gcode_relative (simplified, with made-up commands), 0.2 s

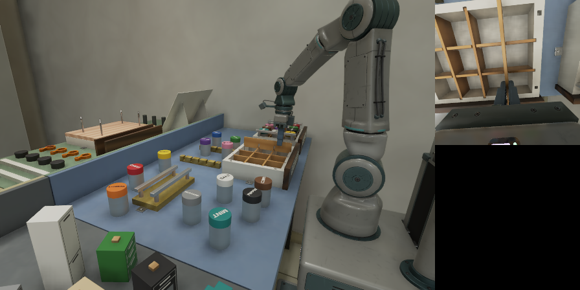R 307 -255 96, 0 1 -100, -2 -100 -1, 5. Base. Camera 181 673 363, 38 -87 -30, -91 -41 2

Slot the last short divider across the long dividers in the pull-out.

G91 G1 X-0.1 Y0.0 Z-4.2 A0.0 B0.0 C0.0 S0.5
